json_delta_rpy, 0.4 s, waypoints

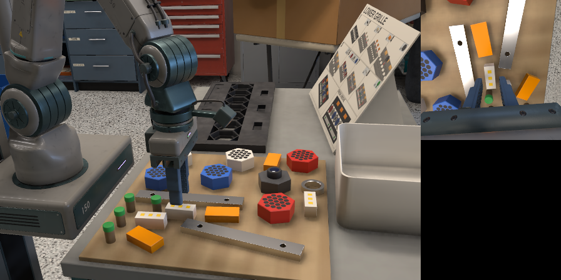R 418 -174 891, 0 0 -100, -2 -100 0, 29. Camera 624 -800 1276, -21 89 -41, 98 21 -5

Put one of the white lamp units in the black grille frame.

{"arm": {"position": {"x": -0.4, "y": 0.8, "z": -24.8}, "rotation": {"roll": 0.6, "pitch": -0.6, "yaw": 0.5}}}
